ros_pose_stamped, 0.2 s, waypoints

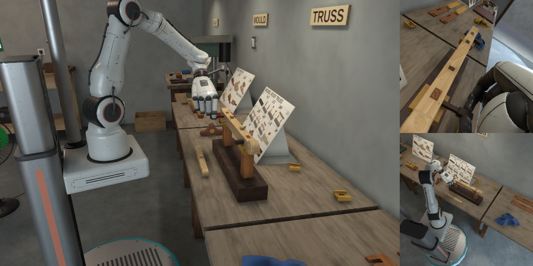R 520 41 192, 8 -5 -100, -29 -96 2, 0, tips 25 52 154, 26 82 156, 9 64 89, -14 61 79, -31 59 72. Base. Camera -18 -1046 592, 37 86 -36, 91 -41 -2
pose: {position: {x: 0.5198, y: 0.0406, z: 0.1924}, orientation: {x: 0.988, y: -0.146, z: 0.041, w: 0.018}}
gripper: {position: 0.0000}
thumb: {thumb_x: 0.0251, thumb_y: 0.0517, thumb_z: 0.1543}
index: {index_x: 0.0261, index_y: 0.0820, index_z: 0.1559}
middle: {middle_x: 0.0092, middle_y: 0.0640, middle_z: 0.0887}
ring: {ring_x: -0.0142, ring_y: 0.0610, ring_z: 0.0793}
little: {little_x: -0.0313, little_y: 0.0594, little_z: 0.0721}
base: {forward: 0.0000, left: 0.0000, turn_left: 0.000}

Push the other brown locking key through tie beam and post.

pose: {position: {x: 0.5362, y: 0.0362, z: 0.1917}, orientation: {x: 0.989, y: -0.146, z: 0.036, w: 0.016}}
thumb: {thumb_x: 0.0263, thumb_y: 0.0579, thumb_z: 0.1520}
index: {index_x: 0.0271, index_y: 0.0761, index_z: 0.1532}
middle: {middle_x: 0.0092, middle_y: 0.0640, middle_z: 0.0886}
ring: {ring_x: -0.0144, ring_y: 0.0614, ring_z: 0.0789}
little: {little_x: -0.0302, little_y: 0.0584, little_z: 0.0729}
base: {forward: 0.0000, left: 0.0002, turn_left: 0.000}
